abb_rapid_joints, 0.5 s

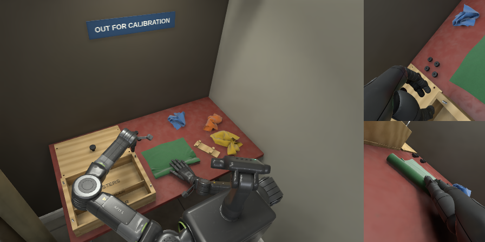R joints 17 33 -58 117 -24 -63 66, 430 -84 814, 43 6 -90, 90 12 43, 29, tips 56 105 73, 27 143 97, 5 153 102, -18 145 97, -40 123 85. L joints 105 35 -106 88 79 -51 39, 590 129 1033, 0 0 -100, -94 35 0, 24, tips 15 -28 124, 24 -66 125, 6 -67 126, -10 -40 66, -21 -39 60. Torso joints 322. Base. Camera -194 369 2026, 60 -40 -69, -49 -87 9
T_ROB_R: MoveAbsJ [17.3,32.7,-58.1,116.8,-23.9,-62.5,66.2], vmax, fine, tool0;
T_ROB_R: g_MoveTo 28.6;
T_ROB_R: Set_thumb [56.2,104.6,72.9];
T_ROB_R: Set_index [26.8,143.1,97.2];
T_ROB_R: Set_middle [4.6,153.3,101.8];
T_ROB_R: Set_ring [-17.7,144.7,97.4];
T_ROB_R: Set_little [-40.1,123.1,84.9];
T_ROB_L: MoveAbsJ [105.0,35.4,-106.1,87.7,79.2,-51.4,38.9], vmax, fine, tool0;
T_ROB_L: g_MoveTo 23.8;
T_ROB_L: Set_thumb [15.3,-27.5,124.1];
T_ROB_L: Set_index [24.0,-66.0,125.5];
T_ROB_L: Set_middle [6.4,-66.8,125.5];
T_ROB_L: Set_ring [-9.8,-40.0,66.3];
T_ROB_L: Set_little [-21.3,-39.2,59.6];
Set_torso [322.3];
Set_base [0.0,0.0,0.0];

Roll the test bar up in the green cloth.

T_ROB_R: MoveAbsJ [27.1,36.6,-69.9,116.8,-22.9,-66.3,76.1], vmax, fine, tool0;
T_ROB_R: g_MoveTo 29.0;
T_ROB_R: Set_thumb [56.3,104.1,73.6];
T_ROB_R: Set_index [26.8,143.2,97.1];
T_ROB_R: Set_middle [4.6,153.4,101.7];
T_ROB_R: Set_ring [-18.1,144.7,97.3];
T_ROB_R: Set_little [-40.2,122.7,85.4];
T_ROB_L: g_MoveTo 24.2;
T_ROB_L: Set_thumb [15.0,-27.1,124.5];
T_ROB_L: Set_index [24.1,-66.2,125.6];
T_ROB_L: Set_middle [6.3,-66.9,125.5];
T_ROB_L: Set_ring [-9.9,-40.0,65.7];
T_ROB_L: Set_little [-20.7,-38.8,58.8];
